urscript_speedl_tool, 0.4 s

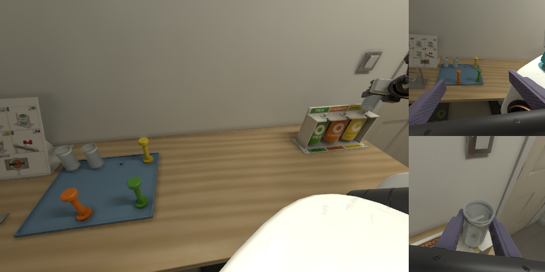R 709 271 662, 40 49 78, 89 0 -46, 47. L -253 45 -216, 1 34 94, 97 -25 7, 128. Base. Head -43 36. Camera 1370, 0 59 81, 100 0 0

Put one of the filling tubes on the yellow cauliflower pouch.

speedl(in_tool([-0.014, 0.000, 0.009, 0.00, 0.00, 0.00]), a=5) # right
rq_move(136) # right
speedl(in_tool([0.000, 0.000, 0.000, 0.00, 0.00, 0.00]), a=5) # left
rq_move(0) # left
set_base([0.000, 0.000, 0.000])
set_head([0.00, 0.00])
